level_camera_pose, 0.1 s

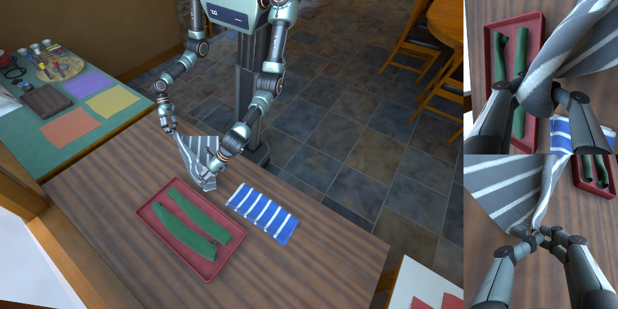R -316 876 843, 23 74 -63, -55 -43 -71, 0, tips 0 -3 143, 12 6 146, -12 3 146. L -113 837 528, -50 85 -14, 55 44 71, 0, tips 0 5 143, 12 -7 145, -12 -8 145. Base. Camera 1724, 0 78 62, 100 0 0
R421719461523574437445457429000t500500500i500500500m500500500 L472709382450585486555544571000t500500500i500500500m500500500 B500500500

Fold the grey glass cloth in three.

R421719459523573436445456429000t500515491i500485492m500488493 L472709380450585486555544571000t500487493i500511495m500513494
